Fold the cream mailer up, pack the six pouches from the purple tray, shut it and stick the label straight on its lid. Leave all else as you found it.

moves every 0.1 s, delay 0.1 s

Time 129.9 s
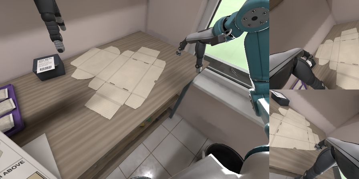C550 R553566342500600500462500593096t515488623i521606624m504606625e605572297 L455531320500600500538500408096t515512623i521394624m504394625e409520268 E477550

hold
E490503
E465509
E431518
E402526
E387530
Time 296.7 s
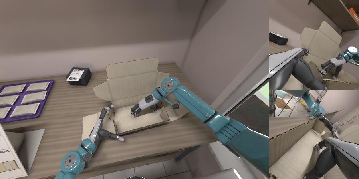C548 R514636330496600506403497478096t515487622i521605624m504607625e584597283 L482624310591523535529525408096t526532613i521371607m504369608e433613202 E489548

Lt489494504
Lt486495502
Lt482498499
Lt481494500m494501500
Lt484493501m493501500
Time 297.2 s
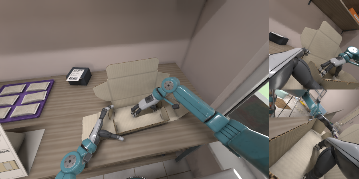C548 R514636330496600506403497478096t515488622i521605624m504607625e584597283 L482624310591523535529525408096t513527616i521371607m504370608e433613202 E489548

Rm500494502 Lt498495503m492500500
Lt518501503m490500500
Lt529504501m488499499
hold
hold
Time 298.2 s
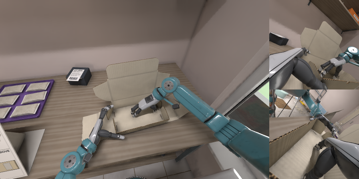C548 R514636330496600506403497478096t515487622i521605624m504607625e584597283 L482624310591523535530525408096t521523619i521371607m501366606e434613202 E489548

hold
Lt494497501
Lt496497501
Rm500494503 Lt498498501
hold
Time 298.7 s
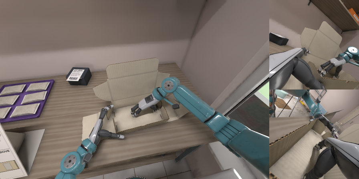C548 R514636330496600506403497478096t515487622i521605624m504607625e584597283 L482624310591523535530525408096t515520620i521371607m501366606e434613202 E489548

hold
Rm500494502
Lt494497501
Lt488494501
Lt486492501
Rt502505501m500494501 Lt493495501
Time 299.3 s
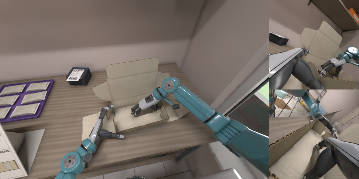C548 R514636330495600506403497478096t515487622i521605624m504606626e584597283 L482624310591523535529525408096t510518620i521371607m501366606e434613202 E489548

Lt501498501
Lt506501501m491501500
hold
hold
Lt498497501
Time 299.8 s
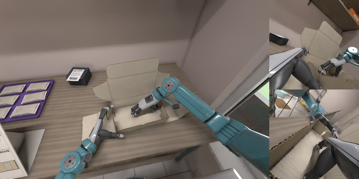C548 R514636330496600506403497478096t515487622i521605624m504606625e584597283 L482624310591523535530525408096t507515621i521371607m500365605e434613202 E489548

Lt494495501
Lt493493501
Lt496495501
Lt500498501
Lt502500500
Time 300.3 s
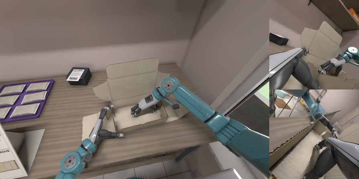C548 R514636330496600506403497478096t515487622i521605624m504606625e584597283 L482623310591523535530525408096t503510622i521371607m500365605e434613202 E489548

Lt503500500m491502500
Lt502499501m491501500
hold
hold
hold
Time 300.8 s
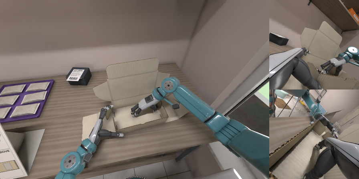C548 R514636330496600506403497478096t515487622i521605624m504606625e584597283 L482624310591523535530525408096t505511622i521371607m500364604e434613202 E489548

hold
hold
L502505507
L503506511e493502511
L503507512e491502514
L503508512e491501513
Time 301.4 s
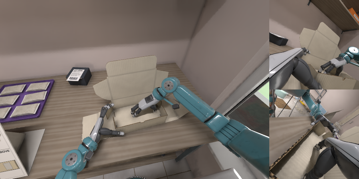C548 R514636330496600506403497478096t515487622i521605624m504606625e584597283 L482623313591523536530526408096t505512622i521371607m500362603e433613204 E489548

Le494501510
L502508507
hold
Rt503505501
hold
hold
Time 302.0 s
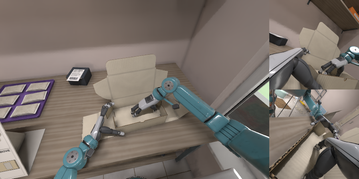C548 R514636330496600506402497478096t515487622i521605624m504606625e584597284 L483624314590524535529526408096t507519620i521371607m501361603e431613206 E489548

Rm501495503
hold
hold
Rm501495502
hold
Rm501495501
hold
Rt503505501
hold
hold
Rt504505501
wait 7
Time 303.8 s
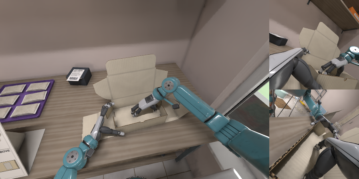C548 R514636330496600506402497478096t515487622i521605624m504606625e584597284 L483624314590524535529526408096t507519620i521371607m501361603e430613206 E489548

hold
hold
hold
Rm501495501
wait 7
Rm501495502
hold
hold
hold
Rm500495503
hold
hold
hold
hold
hold
Rm501495501
hold
hold
hold
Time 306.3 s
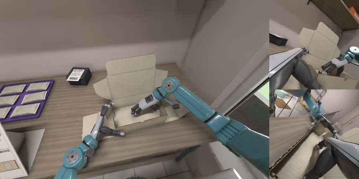C548 R514636330495600506403497478096t515488622i521605624m504606626e584597283 L483624314590524535529526408096t507519620i521371607m501361603e430613206 E489548

hold
hold
hold
hold
hold
hold
hold
hold
hold
hold
hold
hold
hold
hold
hold
hold
hold
hold
hold
hold
hold
hold
hold
hold
hold
hold
hold
hold
Rm500494502
hold
hold
hold
hold
Rm501494502
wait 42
L503507504e499500503
L503507501e496499501
Rm501494501 L503507500e497499499
L502507499e500500499
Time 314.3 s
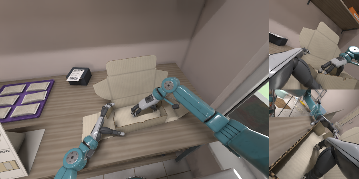C548 R514636330496600506403497478096t516487622i521605624m504606625e584597283 L483624313590524535529526408096t507516621i521371607m501361603e429613206 E489548

Lt499496502e500500499
Lt499498501
Lm490504502
Lt501500500
Lt501499500
Rm500494503
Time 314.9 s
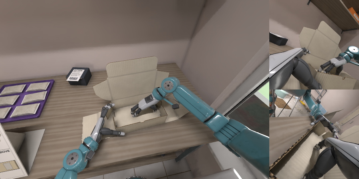C548 R514636330496600506402498478096t516487622i521605624m504607625e584597283 L483624312590523536530526408096t507514621i521371607m501361603e430613205 E489548

hold
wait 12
Rm500494501
hold
hold
hold
